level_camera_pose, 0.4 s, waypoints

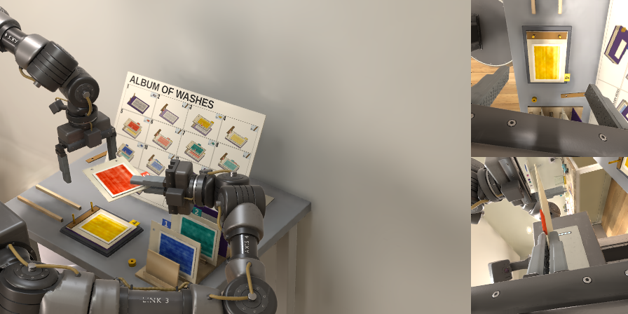R -227 925 1328, -98 0 21, 0 100 0, 4. L -350 959 1443, 0 100 0, 77 0 64, 110. Camera 1136, -1 54 84, 100 2 0
R443731582402500521500600500004 L412740611500600500577500564110

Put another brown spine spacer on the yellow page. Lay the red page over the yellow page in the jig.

R443731582402500521500600500000 L422725601500600500584500554110
